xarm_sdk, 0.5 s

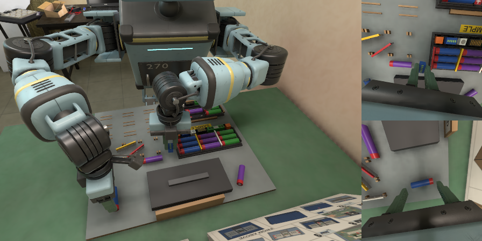R 636 -204 58, 0 0 -100, 99 17 0, 75. L 507 -36 63, 0 0 -100, 5 100 0, 15. Base. Camera 879 -70 546, -70 12 -71, 14 99 3
right.set_servo_cartesian([636.2, -204.3, 58.0, 179.8, -0.1, 99.6])
right.set_gripper_position(577)
left.set_servo_cartesian([506.6, -36.0, 63.0, 179.9, 0.2, 177.3])
left.set_gripper_position(118)
base.move(0.0, 0.0, 0.0)

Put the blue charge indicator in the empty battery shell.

right.set_servo_cartesian([636.1, -204.2, 57.7, 179.8, -0.1, 99.6])
left.set_servo_cartesian([373.6, -11.9, 73.6, 179.7, 0.2, 131.1])
left.set_gripper_position(103)
base.move(-0.1, -0.2, 0.0)
